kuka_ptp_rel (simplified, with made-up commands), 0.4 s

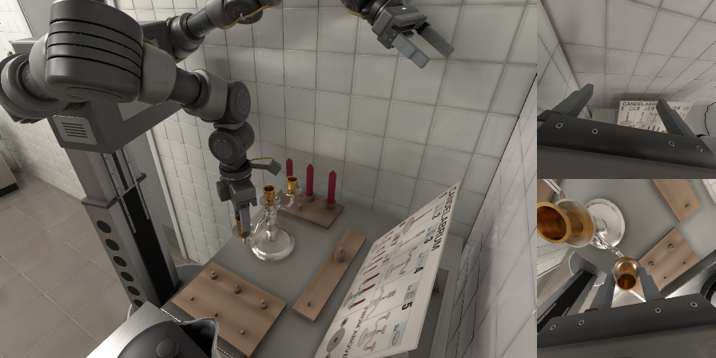R joints 109 23 -126 112 -58 7 -46, 485 -192 1036, 0 0 -100, 65 -76 0, 42. L joints 116 -22 131 31 47 2 47, 845 4 1371, 75 -40 -53, -46 -89 2, 110. Torso joints 856. Camera 742 -690 1507, -29 79 -54, 95 31 -5

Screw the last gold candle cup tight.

R: PTP_REL {A1 -0.20, A2 -0.04, A3 0.15, A4 0.09, A5 -0.19, A6 -0.27, A7 -47.88}
L: PTP_REL {A1 0.07, A2 -0.17, A3 -0.08, A4 0.41, A5 -0.01, A6 -0.25, A7 -0.10}
